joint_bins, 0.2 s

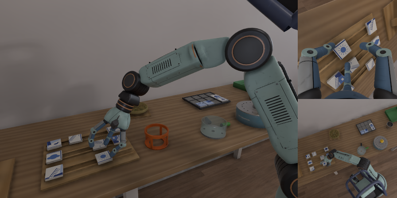R joints -16 11 93 32 46 -13, 533 251 852, 20 51 -84, 96 7 26, 71, tips 0 -43 147, 38 22 147, -37 22 147. Torso joints 27. Base. Camera 54 561 1260, 60 -70 -39, -77 -64 -2

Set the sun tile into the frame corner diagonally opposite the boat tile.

126 132 128 129 124 127 127 128 128 128 128 128 128 128 128 128 128 128 128 128
